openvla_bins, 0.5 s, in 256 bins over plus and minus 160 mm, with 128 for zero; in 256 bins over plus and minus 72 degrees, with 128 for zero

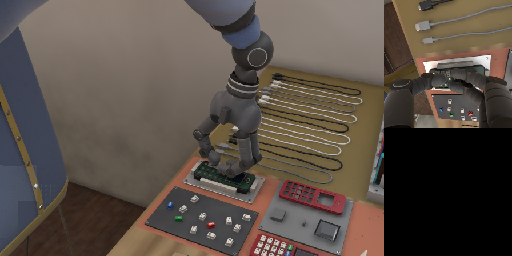R 60 81 928, -20 85 48, 78 43 -45, 8, tips 0 -16 159, 15 15 161, -15 14 160. Camera 573, 1 -86 -52

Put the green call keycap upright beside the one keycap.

104 139 93 128 160 140 14 128 128 127 128 127 127 128 128 128
